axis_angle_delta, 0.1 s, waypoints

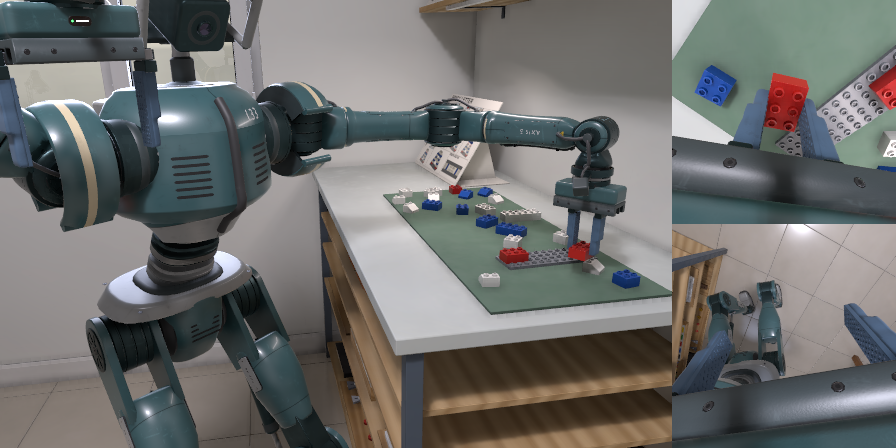R 314 -273 1194, 0 0 -100, 0 -100 0, 110. L 512 515 906, 0 -1 -100, -100 9 0, 30. Base. Camera 827 -465 1266, -67 68 -31, 72 69 -4

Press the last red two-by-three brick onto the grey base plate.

right position: 0.0 0.0 0.0
left position: -3.6 8.5 -1.3; rotation: -0.01 0.00 -1.00 27.8; gripper: 0.0
base: 0.0 0.0 0.0
